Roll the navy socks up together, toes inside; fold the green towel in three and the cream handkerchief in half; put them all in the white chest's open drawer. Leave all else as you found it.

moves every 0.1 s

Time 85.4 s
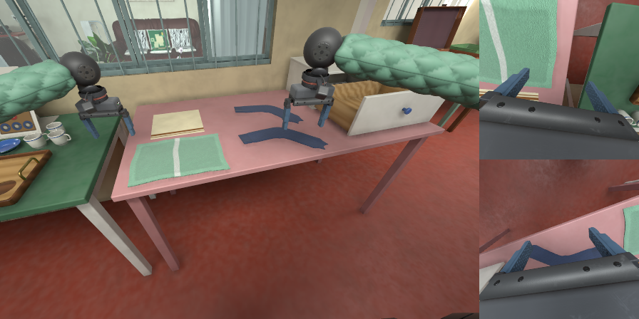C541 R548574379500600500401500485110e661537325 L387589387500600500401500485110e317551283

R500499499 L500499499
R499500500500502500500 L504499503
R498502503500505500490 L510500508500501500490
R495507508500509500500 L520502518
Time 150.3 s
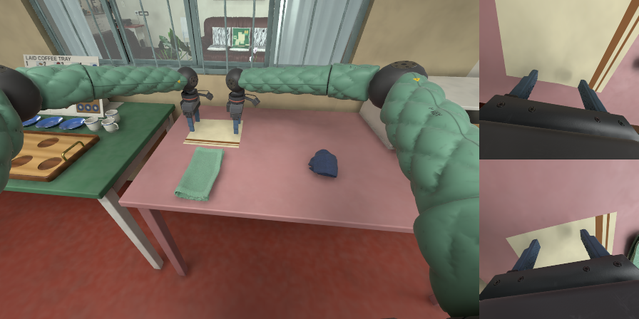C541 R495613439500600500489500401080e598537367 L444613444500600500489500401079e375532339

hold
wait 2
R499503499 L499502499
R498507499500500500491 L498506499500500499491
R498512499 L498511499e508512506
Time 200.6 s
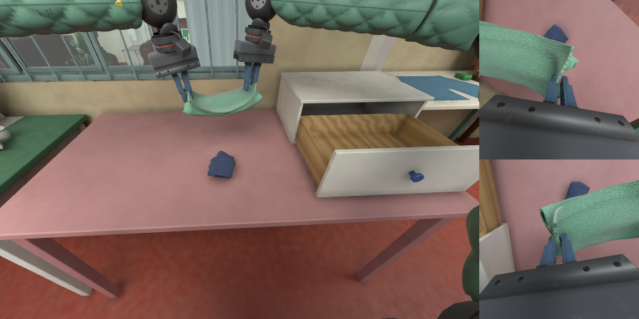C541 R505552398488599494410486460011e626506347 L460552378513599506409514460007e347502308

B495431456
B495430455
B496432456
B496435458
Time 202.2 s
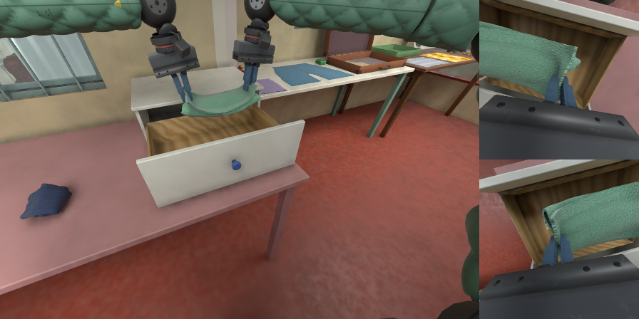C541 R504552398487599494410486460007e624506347 L460552379513599505409514460007e345502308

hold
hold
hold
R501499499
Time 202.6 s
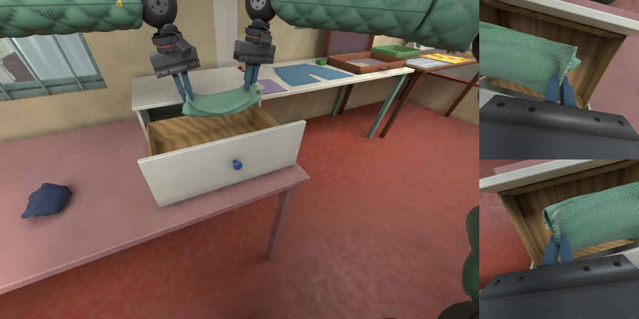C541 R505552398487599494410486460007e626506347 L460552379513599505409514460007e347502308

hold
R499501500 L498501500
R498506503 L498507503
R498514507 L497515507
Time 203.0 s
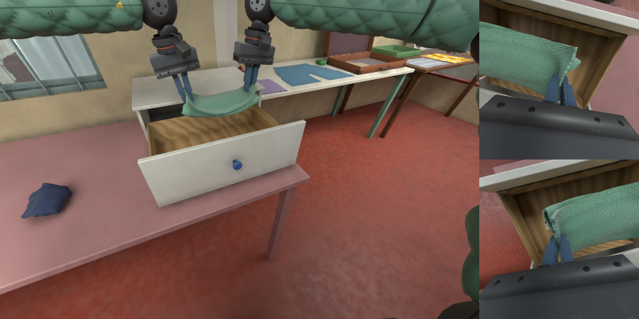C541 R504554399487599494410486460007e625507348 L460554380513599506409514460007e346502309

R497524512 L496524512
R496533517e489517513 L495533517e503520513
R495541521e486520515 L495541521e504522515
R494545523e485522516 L494547522e505525516
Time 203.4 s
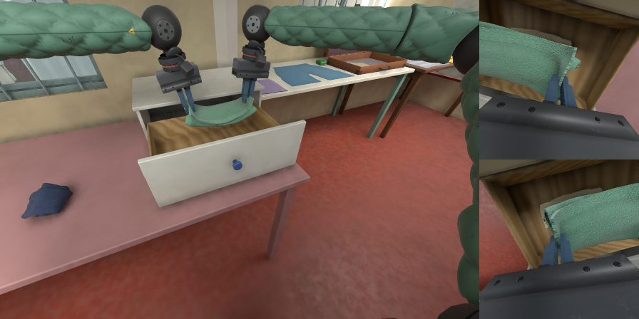C541 R502567406487599494410486460007e622513351 L458567386513599505409514460007e347509312

R494546523e484525516 L494546522e506526516
R494546520501501500500e484525515 L494547520e506527516
R495544517e486524514 L495544517e507526515
R497541512e488524512 L495542513
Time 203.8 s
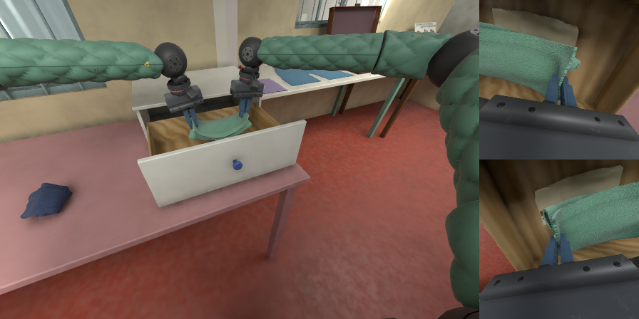C541 R500586414487599494409486460007e618521356 L456586395513599505409514460007e348518317

R498540509e489524511 L496541509
R498534506500500501500e490520509 L497535505
R498532503 L498532502501501499500
R499525501500501501500 L499526501
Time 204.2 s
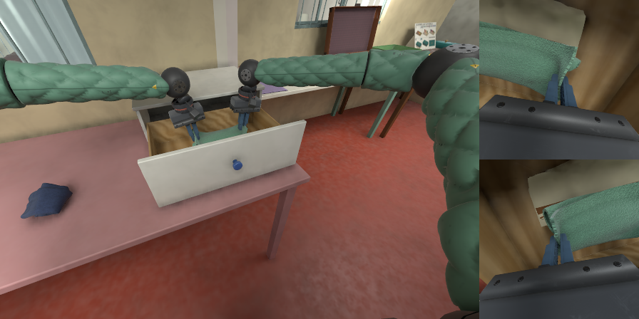C541 R499602417486599494410485460007e616528358 L455602398514599505409515460007e348525319

R500520500500501502500 L499521500501500499500
R501514500500500502540 L500515499501500498540
R501510499500500501540 L500510498501500499540
R500505499500500501540 L499504499501500499534
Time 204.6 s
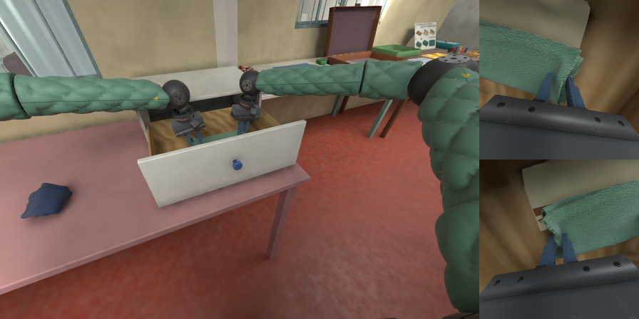C541 R499609418484599493410483460024e617533359 L455609398515599507410517461037e347530319

R499501499500500500526 L500501499
L500500499
R499498499500500500500
hold
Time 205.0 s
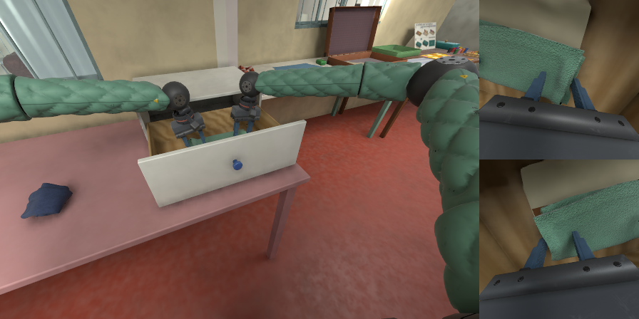C541 R499610418484598493410483460050e617533359 L455610398516598507410518461050e347531319

hold
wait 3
R501498499
R502498499 L502498500
R502498499
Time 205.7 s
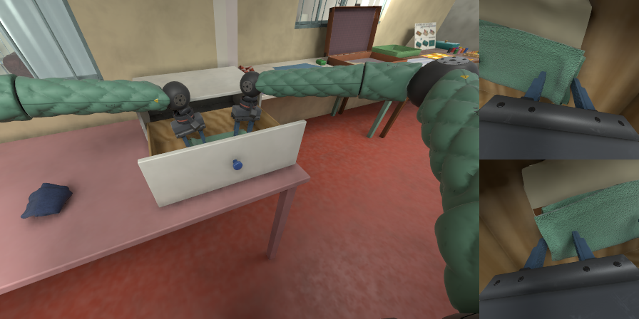C541 R500610418484598493410483460050e617534359 L456610399516598507410518461050e347531320

hold
L500499499
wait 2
R502496498 L499496498500500501500
R504493498500500499500 L498493496
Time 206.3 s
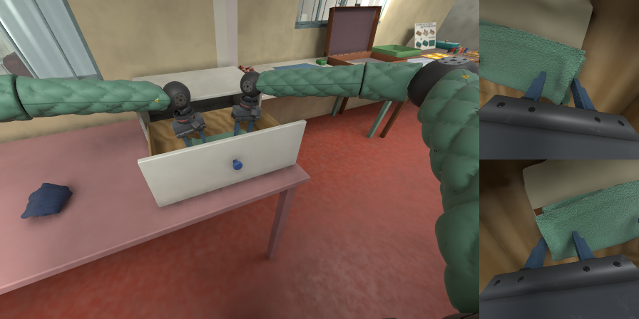C541 R500610418484598493410483460050e617533359 L455610398516599507410517461050e348530320

R506487497501500497500 L496487493499500502500
R508481496502501496500e497489500 L494481489498500503500e503489500
R510470494502501495500e498483498 L495469487498500505500
R510459491502500495500e498479497 L498459485498500506500
